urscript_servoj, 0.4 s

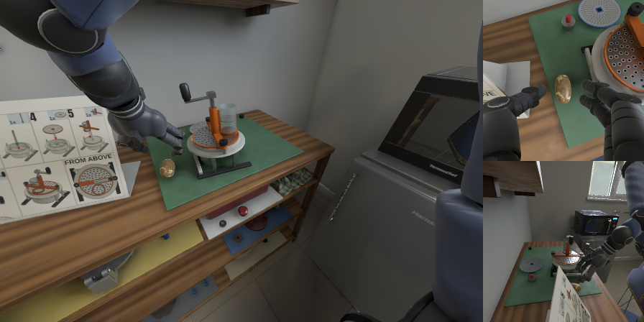R joints 153 3 -113 125 -54 13 -56, 585 144 127, 53 4 -85, -4 -100 -7, 62, tips 0 -43 176, 15 41 178, -15 41 178. Torso joints 398. Base. Camera 139 -18 388, 78 -16 -61, -20 -98 0
servoj([2.6651, 0.0580, -1.9650, 2.1846, -0.9462, 0.2229, -0.9760])
rq_move(152)
set_thumb([0.000, -0.043, 0.176])
set_index([0.015, 0.041, 0.178])
set_middle([-0.015, 0.041, 0.178])
set_torso([0.398])
set_base([0.000, 0.000, 0.0000])

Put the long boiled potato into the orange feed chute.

servoj([2.6635, 0.0010, -1.9761, 2.2105, -0.9516, 0.1484, -1.0059])
set_middle([-0.015, 0.042, 0.178])
set_base([0.000, 0.000, -0.0002])
